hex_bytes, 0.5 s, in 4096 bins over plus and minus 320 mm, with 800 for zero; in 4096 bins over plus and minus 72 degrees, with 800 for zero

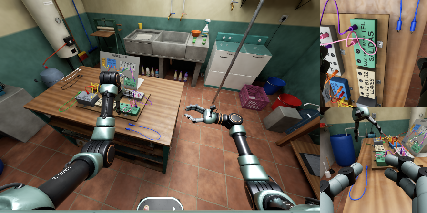R 158 516 421, -95 3 31, 31 0 95, 32, tips 0 -25 146, 12 24 147, -12 24 147. L -228 537 515, 0 96 29, -32 27 -91, 126, tips 0 75 146, 12 -74 147, -12 -74 147. Base. Head 0 48. Camera 747, 0 74 67, 100 0 0

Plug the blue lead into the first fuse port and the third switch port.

800800802800800800BED8008008008008008008008008008418EA8B276E8328012068007B67FE80084E80380084C803800800800800800
